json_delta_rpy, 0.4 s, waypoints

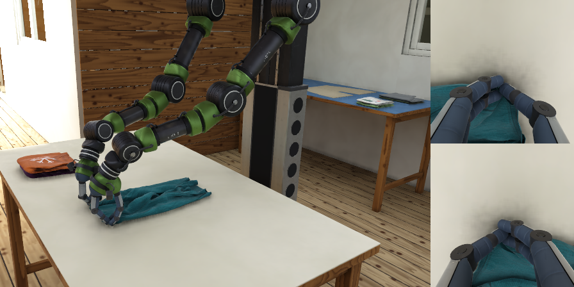R 673 -91 17, -5 0 -100, -91 -42 4, 0, tips 0 0 143, 12 2 146, -12 6 144. L 686 51 18, -5 0 -100, 91 -41 -4, 0, tips 0 5 145, 12 -7 147, -12 -8 145. Base. Camera 1194 1069 609, -65 -70 -30, -74 67 3

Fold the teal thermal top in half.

{"right": {"position": {"x": -3.4, "y": -0.8, "z": -4.1}, "rotation": {"roll": 0.0, "pitch": 0.1, "yaw": 0.0}, "thumb": {"thumb_x": 0.0, "thumb_y": 19.1, "thumb_z": -12.3}, "index": {"index_x": 0.0, "index_y": -17.0, "index_z": -9.4}, "middle": {"middle_x": 0.0, "middle_y": -13.0, "middle_z": -5.6}}, "left": {"position": {"x": -3.2, "y": -0.2, "z": -3.2}, "rotation": {"roll": 0.1, "pitch": 0.2, "yaw": 0.0}, "thumb": {"thumb_x": 0.0, "thumb_y": -24.6, "thumb_z": -14.3}, "index": {"index_x": 0.0, "index_y": 21.7, "index_z": -10.8}, "middle": {"middle_x": 0.0, "middle_y": 16.4, "middle_z": -7.3}}, "base": {"forward": 0.1, "left": 0.0, "turn_left": 0.0}}
